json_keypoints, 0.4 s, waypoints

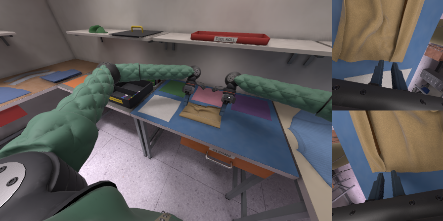R 743 -70 808, -49 2 -87, 87 -3 -49, 17. L 747 160 811, -49 1 -87, -87 2 49, 18. Base. Camera 142 35 1275, 69 31 -66, 41 -91 0
{"right": {"points": [802.1, -72.4, 912.7, 727.0, -69.9, 817.3, 759.5, -70.9, 799.0]}, "left": {"points": [806.3, 158.4, 914.9, 730.6, 160.7, 820.0, 764.0, 159.7, 801.1]}, "base": [0.0, 0.0, 0.000]}

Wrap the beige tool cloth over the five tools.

{"right": {"points": [826.8, -69.4, 927.7, 778.6, -68.0, 815.9, 817.7, -69.3, 806.3]}, "left": {"points": [823.6, 155.0, 929.5, 774.8, 156.5, 818.0, 814.9, 155.1, 808.0]}, "base": [0.1, 0.1, 0.000]}
